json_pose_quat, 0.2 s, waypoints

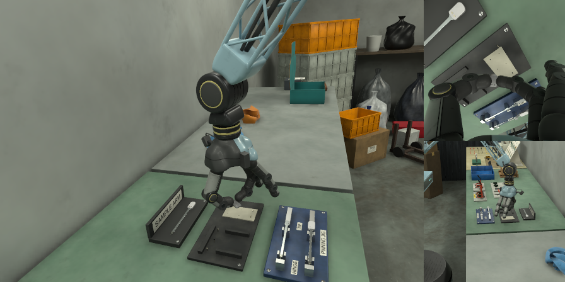R 749 -80 55, -2 -5 -100, -49 -87 5, 7, tips 0 -17 159, 30 102 173, 0 13 160, -30 102 173. Camera 494 440 440, 47 -81 -36, -88 -48 -8
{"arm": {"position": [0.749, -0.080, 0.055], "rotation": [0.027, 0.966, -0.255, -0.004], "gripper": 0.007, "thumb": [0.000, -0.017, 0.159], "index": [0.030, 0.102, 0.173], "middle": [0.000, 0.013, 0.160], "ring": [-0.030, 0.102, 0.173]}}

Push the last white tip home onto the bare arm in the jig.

{"arm": {"position": [0.714, -0.092, 0.056], "rotation": [0.020, 0.927, -0.375, -0.008], "gripper": 0.000, "thumb": [0.000, 0.001, 0.146], "index": [0.030, 0.097, 0.175], "middle": [0.000, -0.014, 0.141], "ring": [-0.030, 0.097, 0.175]}}
